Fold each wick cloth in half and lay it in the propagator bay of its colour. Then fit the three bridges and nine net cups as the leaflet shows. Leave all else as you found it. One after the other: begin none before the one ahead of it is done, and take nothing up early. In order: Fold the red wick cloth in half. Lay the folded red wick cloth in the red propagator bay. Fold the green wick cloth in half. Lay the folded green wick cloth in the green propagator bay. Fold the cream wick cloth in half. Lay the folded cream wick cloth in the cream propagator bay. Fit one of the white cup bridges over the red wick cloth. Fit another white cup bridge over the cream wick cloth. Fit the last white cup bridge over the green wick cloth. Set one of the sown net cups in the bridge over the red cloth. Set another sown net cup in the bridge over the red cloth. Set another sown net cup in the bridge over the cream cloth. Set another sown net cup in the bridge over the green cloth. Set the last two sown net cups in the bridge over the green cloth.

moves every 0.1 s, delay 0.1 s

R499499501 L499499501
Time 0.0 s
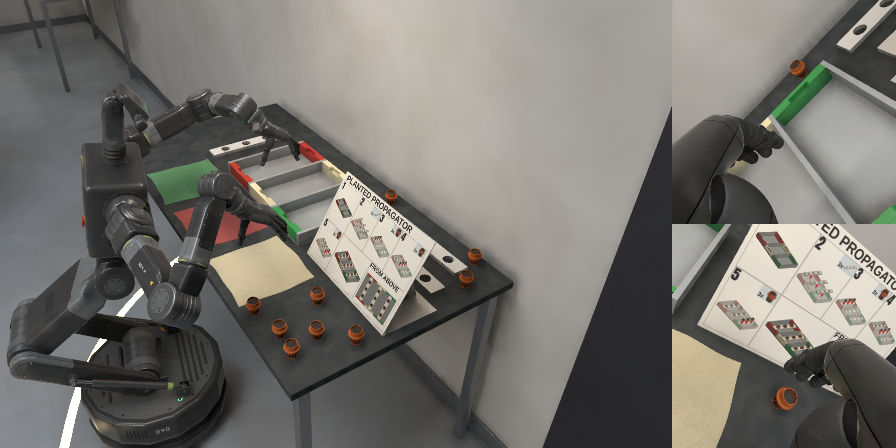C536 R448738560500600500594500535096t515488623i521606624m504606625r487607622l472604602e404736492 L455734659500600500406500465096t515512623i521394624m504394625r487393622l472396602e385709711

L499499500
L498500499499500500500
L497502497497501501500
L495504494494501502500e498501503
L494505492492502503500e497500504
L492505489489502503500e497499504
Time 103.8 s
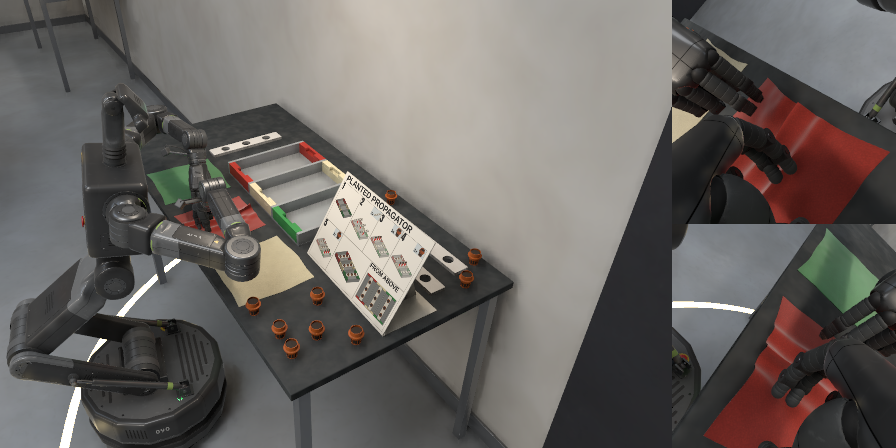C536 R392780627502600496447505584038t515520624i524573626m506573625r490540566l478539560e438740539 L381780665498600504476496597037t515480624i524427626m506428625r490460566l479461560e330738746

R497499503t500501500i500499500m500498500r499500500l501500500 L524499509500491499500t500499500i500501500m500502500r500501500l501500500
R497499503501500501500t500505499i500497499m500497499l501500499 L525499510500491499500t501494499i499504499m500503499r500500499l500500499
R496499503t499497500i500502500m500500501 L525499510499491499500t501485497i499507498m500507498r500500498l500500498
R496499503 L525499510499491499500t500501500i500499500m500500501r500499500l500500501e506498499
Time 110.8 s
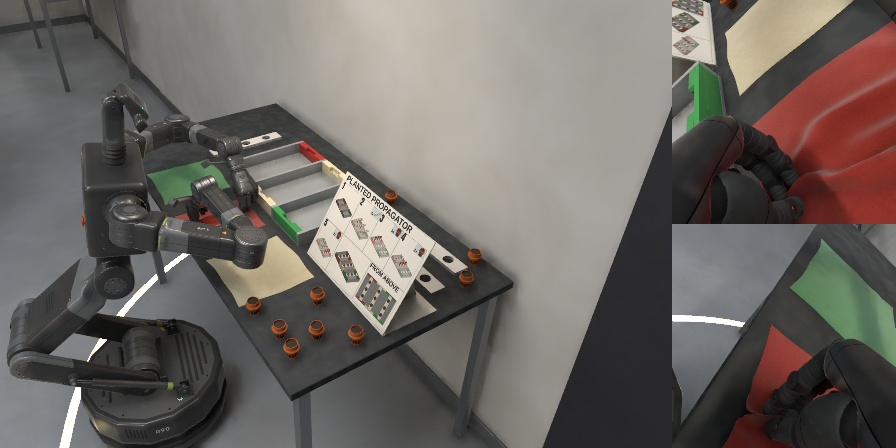C536 R382787643500600500447500585000t515540626i524553626m506552627r490540565l479539559e439746559 L419787666500600500446500584001t516461624i523440624m506449625r490460563l479460557e351745740

Rr500500497l501501497 Lt500490497r500500497l500500498
Rt501518494i497491497m499490495l500500498 Ll500500498
Rr500500497l500500498 L500500499r500499497l500499498
R499500498r500501497l500500498 L500501499i500501500l500499498
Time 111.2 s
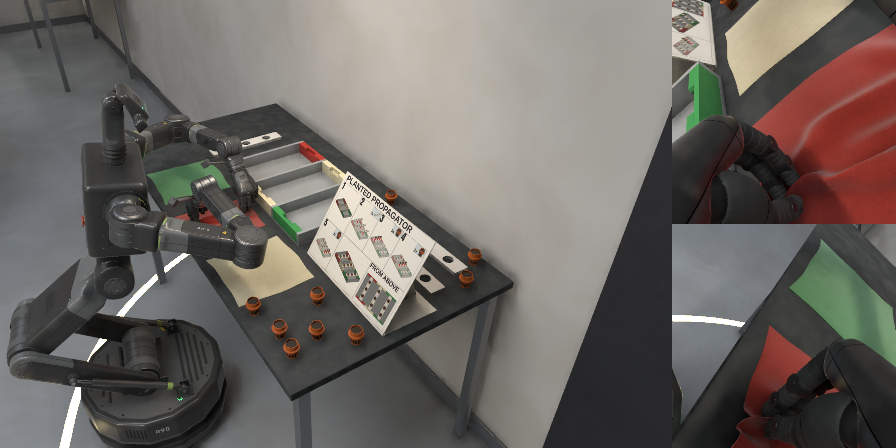C536 R382787643500600500447500585000t516540626i525551626m507551627r490540561l479540555e439746559 L419787666500600500446500584001t516460624i523440624m506449625r490460559l479460554e351745739

R499500498i497491497l500501498 Lt500490496m500507497r500499498l500499498
Rr500501497l500501498 L500500499r500499498
Ll500499499
Rr500501498l500501498 Lr499499499
Rt500519494 Lr499499499
Rr500501499l500501499 Lr499498499
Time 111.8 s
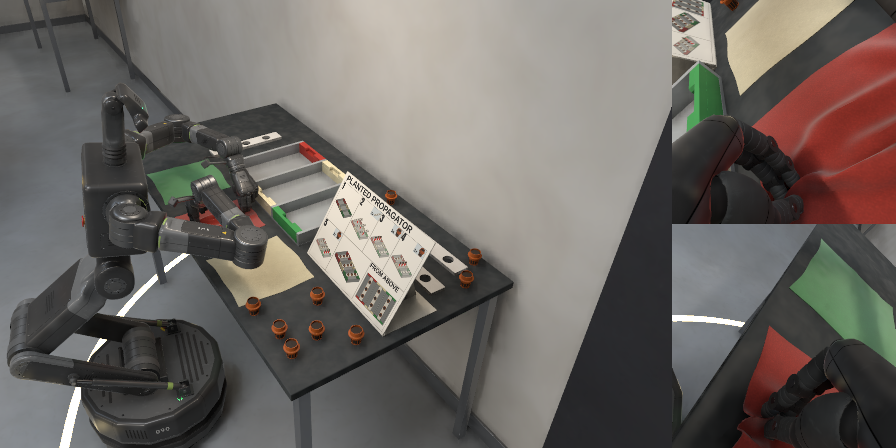C536 R382787643500600500447500585000t516540626i525551626m508551627r490541557l478541551e439746559 L419787666500600500446500584000t516461624i523441624m507449625r490458556l478458551e351745739

Rr500502499
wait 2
R499499499 L499498499
R499497499 L499496499
R499494499 L499493499
R499491499 L499490499
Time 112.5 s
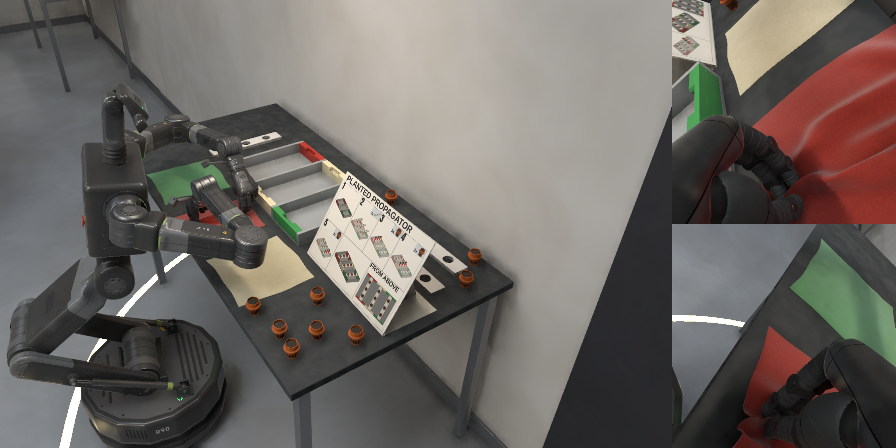C536 R382786643500600500447500585000t516540626i526551626m508551627r490543556l478542551e439746559 L419787666500600500446500584000t517460624i523441624m507449626r489457556l478458551e351745740

R499489499 L500489499
R500489499 L500488499
R500488499 L500488499
R500488499 L499488499
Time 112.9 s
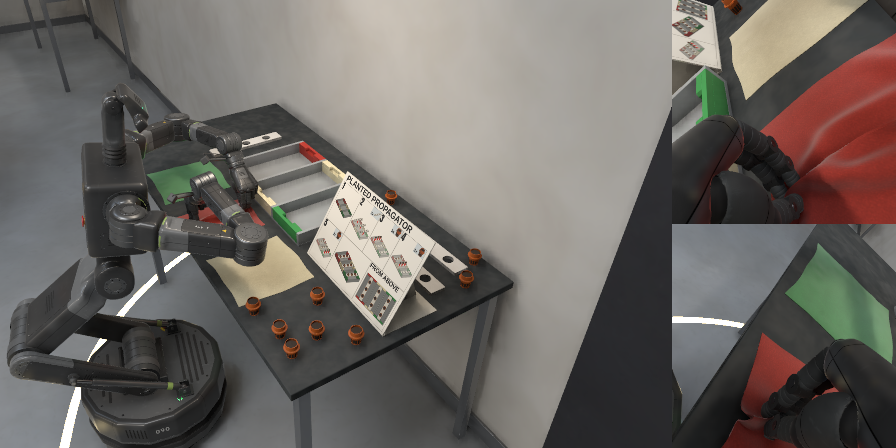C536 R382783643500600500447500585000t516540626i526551626m508551627r490543556l478542551e440744560 L419783666500600500446500584000t517460624i523441624m507449626r489457556l478458551e351743740

R499489499 L499488499
R499489499 L499489499
R499489499 L499489499
R500489500 L500488498
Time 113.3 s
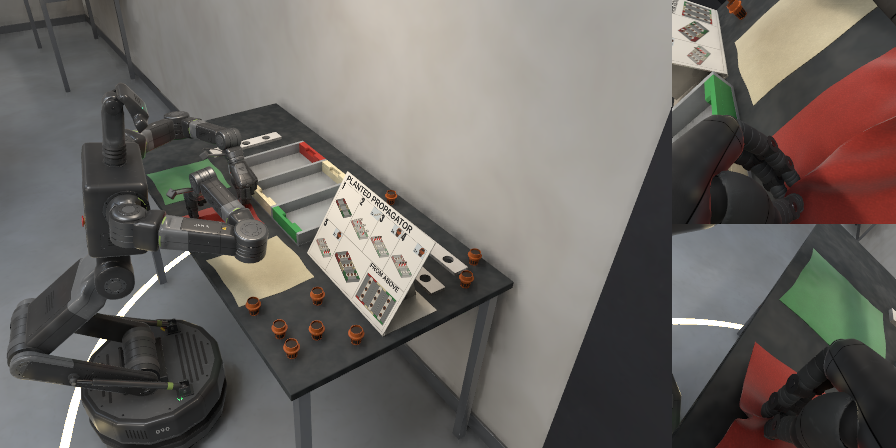C536 R382779643500600500447500585000t516540626i526551626m508551627r490543556l478542551e440741560 L419779667500600500446500584000t517460624i523441624m507449626r489457556l478458551e351742740

R499489499 L500488499
R499489499 L500488499
R499489499 L499489499
R499490499 L499490499
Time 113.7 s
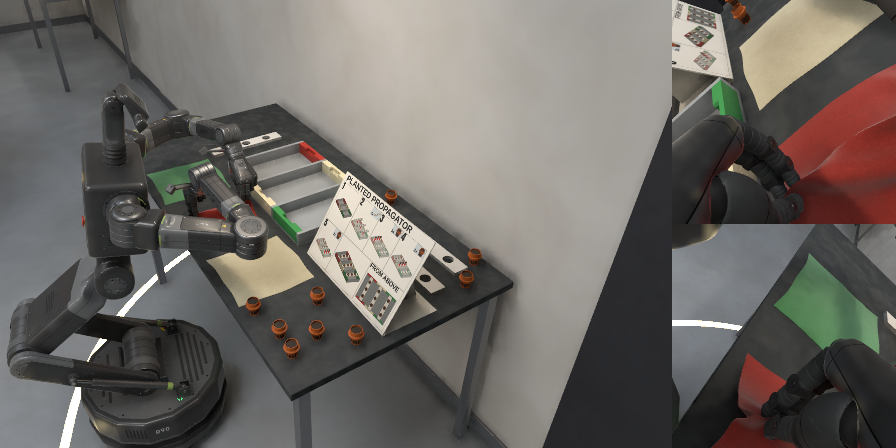C536 R382775643500600500447500585000t516540626i526551626m508551627r490543556l478542551e441739561 L419775666501600500446500584000t517460624i523441624m507449626r489457556l478458551e352740740

R500492499 L499491499
R500494499 L500493499
R500496500
hold
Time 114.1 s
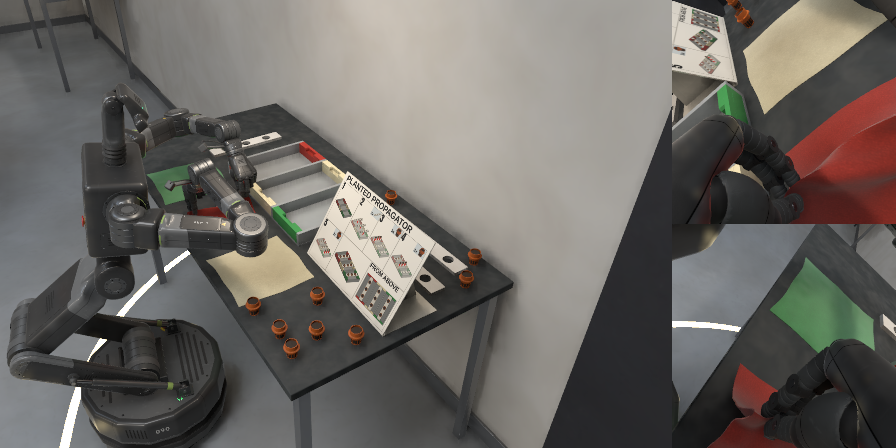C536 R382772643500600500447500585000t516540626i526551626m508551627r490543556l478542551e441737561 L419771666500600500446500584000t517460624i523441624m507449626r489457556l478458551e353739740

R499499499
hold
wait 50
R500496499 L499495499
R500492499 L499492499
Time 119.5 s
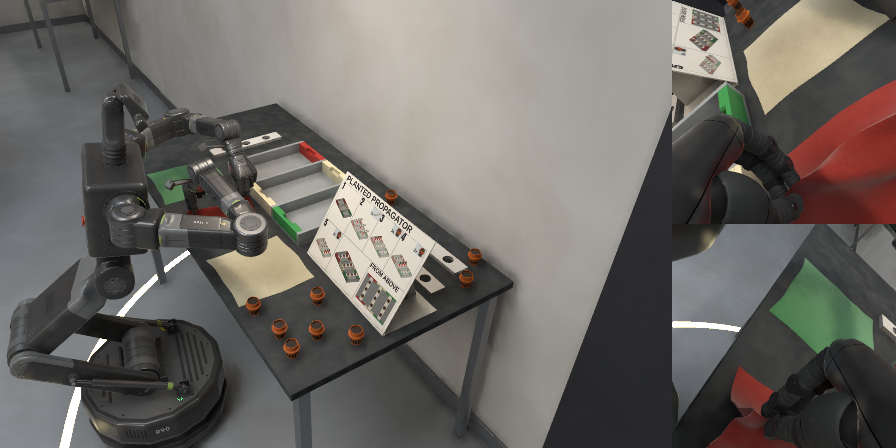C536 R382771643500600500447500585000t516540626i526551626m508551627r490543556l478542551e441737561 L419771666500600500446500584000t517460624i523441624m507449626r489457556l478458551e353739740

R499488499 L499488499
R499485499 L499485499
R499483499 L500482499
R499481499 L500481499
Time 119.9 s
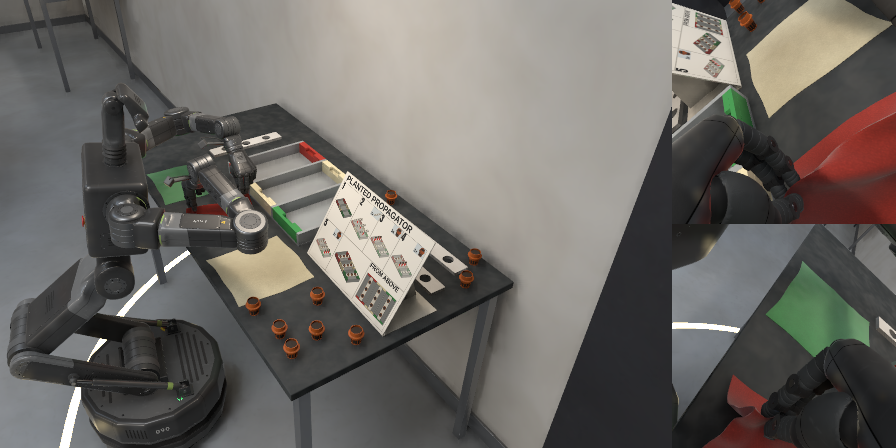C536 R382768643500600500447500585000t516540626i526551626m508551627r490543556l478542551e441735562 L419768666500600500446500584000t517460624i523441624m507449626r489457556l478458551e353737740

R499481499 L500481499
R500481499 L499481499e503489499
R500481499 L499481499e503488499
R499481499 L499481499
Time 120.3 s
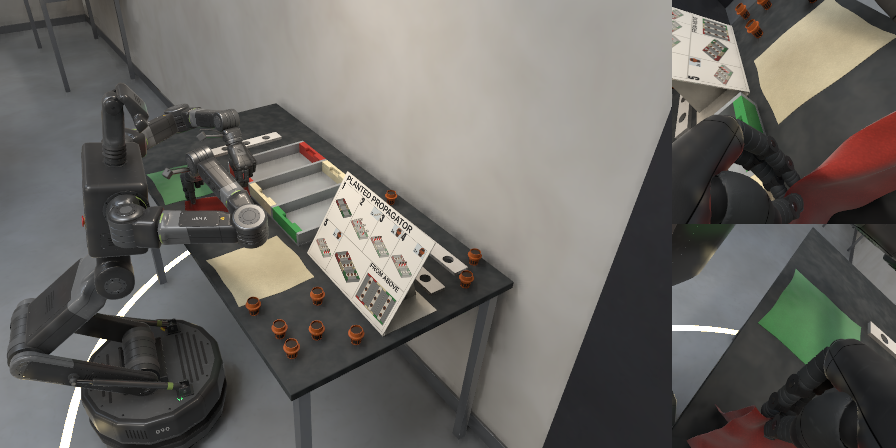C536 R382760643500600500447500585000t516540626i526551626m508551627r490543556l478542551e441730563 L419760666500600500446500584000t517460624i523441624m507449626r489457556l478458551e355734739

R499481499 L500481499
R499481499 L500480499
R499481499 L500481499
R499481499 L499481499
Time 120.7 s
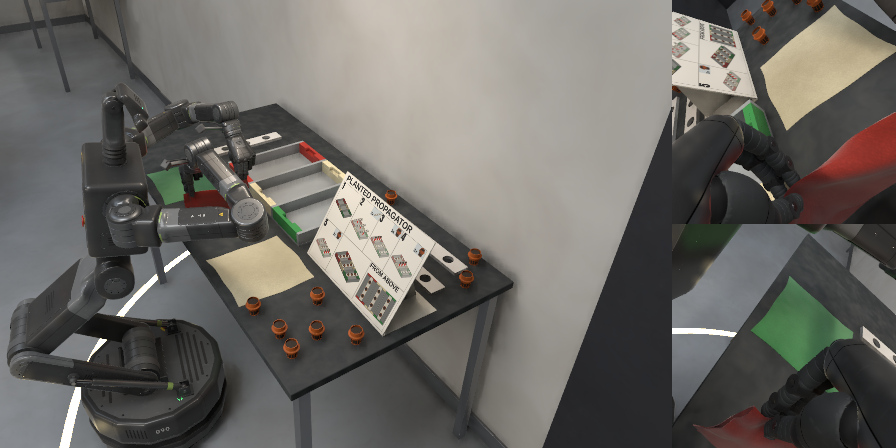C536 R382753643500600500447500585000t516540626i526551626m508551627r490543556l478542551e441726563 L419753666500600500446500584000t517460624i523441624m507449626r489457556l478458551e356730739

R499481499 L499481499
R499481498 L499481499500500501500
R500482499e499487500 L499481499
R500484499 L500483499
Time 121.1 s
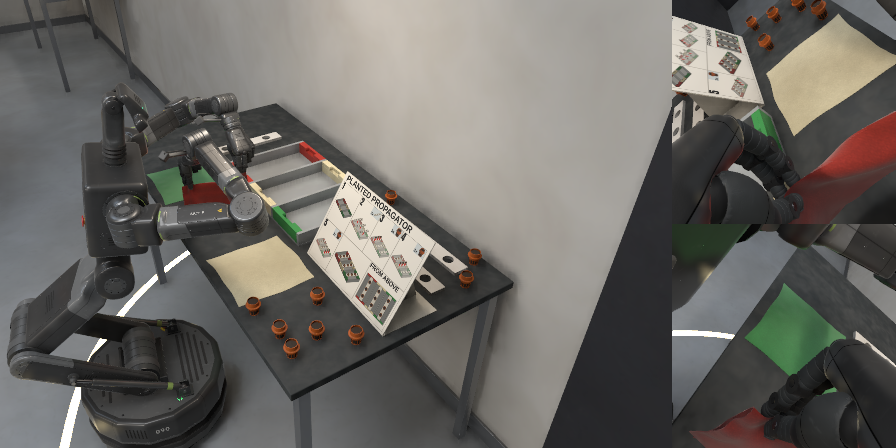C536 R381746643500600500447500585000t516540626i526551626m508551627r490543556l478542551e441722564 L419746667500600500446500584000t517460624i523441624m507449626r489457556l478458551e357727738

R499487499 L499486499
R499490499 L500490498
R499494499 L499494498
hold
